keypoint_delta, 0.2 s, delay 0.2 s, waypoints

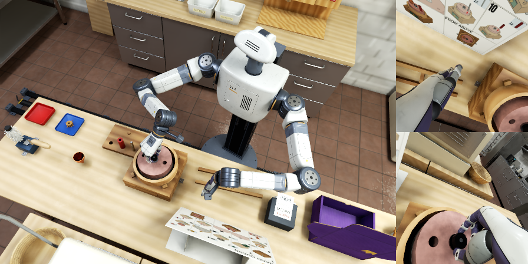R -157 1109 538, 0 100 -1, -68 -1 -73, 15, tips 11 24 124, 18 64 125, 7 45 63, -10 43 56, -22 42 51. L 48 1097 451, -66 42 63, -30 -91 29, 29, tips 56 -104 74, 27 -144 97, 5 -153 102, -18 -145 97, -39 -123 85. Base. Camera 2134, 3 85 52, 100 -4 0

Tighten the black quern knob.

R501500500504499505494499496t500496500i500505500m500500501r500499501l501499500 L501501501500503498496495500t501501501i500500500r500500501l500500500 B500500500
